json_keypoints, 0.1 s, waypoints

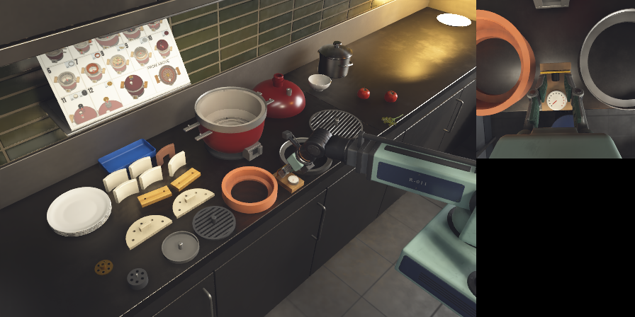R 636 115 48, 50 0 -86, -1 -100 0, 32. Base. Camera -44 955 1028, 56 -50 -65, -67 -75 0
{"arm": {"points": [575.7, 115.6, 151.6, 636.5, 141.0, 48.0, 636.0, 89.2, 48.0]}, "base": [0.0, 0.0, 0.000]}

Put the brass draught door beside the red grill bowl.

{"arm": {"points": [575.8, 115.9, 152.2, 636.4, 125.1, 48.5, 636.1, 105.1, 48.5]}, "base": [0.1, 0.0, 0.000]}
